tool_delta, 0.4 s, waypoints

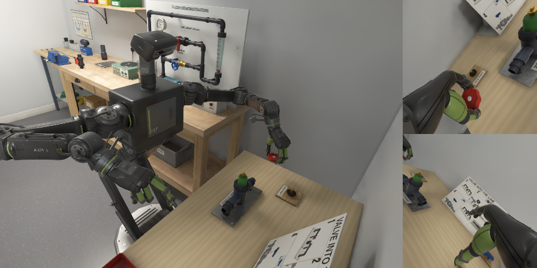R -109 490 450, 33 94 -10, 90 -35 -27, 96, tips 15 -12 123, 24 105 124, 6 106 125, -10 40 66, -21 39 59. L 359 606 833, 0 100 0, -48 0 88, 48, tips 16 -13 125, 24 -76 125, 6 -77 125, -10 -43 56, -22 -42 51. Base. Camera 713, 3 51 86, 100 -5 0

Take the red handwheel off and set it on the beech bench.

R500500500t500500500i499500500m500500500r500500500l500500500 L464511567500500500484t502466492i498516497m500518495r500500500l500500500 B500500500
